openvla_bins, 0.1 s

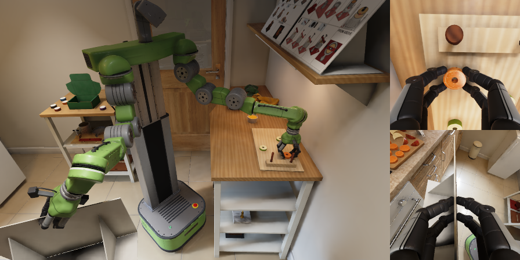R -430 265 618, -65 66 38, -29 -67 68, 0, tips 19 -6 145, 18 8 145, -18 8 146, -18 -5 146. L 511 136 1158, 5 83 55, -99 -2 13, 28, tips 18 21 147, 18 -23 147, -18 -23 147, -18 23 147. Base. Camera 1662, -5 -83 -55

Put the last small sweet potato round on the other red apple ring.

128 128 128 128 128 128 0 128 128 128 128 128 128 128 128 128 128 128 128 127 124 128 128 128 128 20 128 126 127 128 131 126 128 132 126 128 124 127 128 128 128
